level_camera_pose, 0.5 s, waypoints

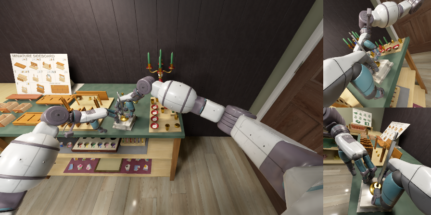R -228 506 533, -19 94 -28, -87 -3 49, 14, tips 24 34 133, 26 82 135, 9 54 90. L -295 520 471, 24 94 23, -69 33 -64, 61, tips 22 -17 153, 30 -99 155, 6 -99 154. Base. Head -24 40. Camera 565, 0 64 77, 100 0 0
R443627383481594472413497549014t500500500i500500500m500500500 L426630368524594523431533436061t500500500i500500500m500500500 B500500500 E500500

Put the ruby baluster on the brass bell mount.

R451622385481594472413497549014m500501502 L426631368523595522430532436060t500501500m500503500
